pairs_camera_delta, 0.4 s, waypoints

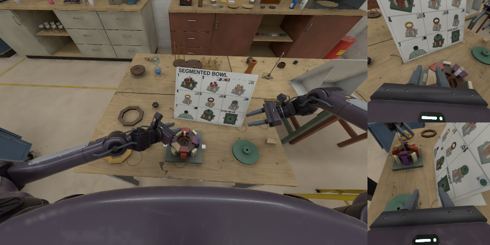R 337 -15 627, -78 25 57, 13 -83 55, 51. L -41 23 611, 57 -19 80, 73 56 -39, 36. Base. Head 0 56. Camera 643, 0 -56 -83

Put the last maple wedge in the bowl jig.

R: position x=+0 y=+0 z=+0 | L: position x=-66 y=-40 z=+0 rotation rx=-1.8 ry=-15.0 rz=-20.8 grip=+15 | base forward=+0 left=+0 turn_left=+0.0 | head pan=-0.1 tilt=+0.0
